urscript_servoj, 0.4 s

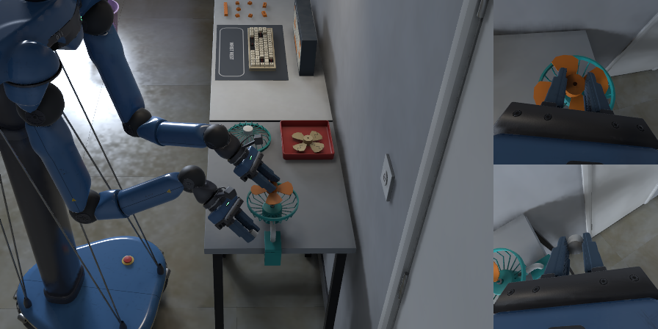R joints -8 3 113 -23 -67 -155, 606 -221 919, 77 -25 -59, -31 -95 0, 25. L joints -25 13 98 -13 -60 -165, 644 -1 905, 78 -15 -60, -19 -98 0, 30. Torso joints 640. Camera 730 -1404 2251, -9 74 -67, 99 13 1
servoj([-0.1421, 0.0534, 1.9735, -0.3998, -1.1664, -2.6981]) # right
rq_move(188) # right
servoj([-0.4391, 0.2346, 1.7066, -0.2264, -1.0445, -2.8794]) # left
rq_move(173) # left
set_torso([0.640])

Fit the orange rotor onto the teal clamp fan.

servoj([-0.1414, 0.0533, 1.9732, -0.3989, -1.1657, -2.6988]) # right
rq_move(254) # right
servoj([-0.4557, 0.2596, 1.6542, -0.2294, -1.0183, -2.8734]) # left
rq_move(255) # left
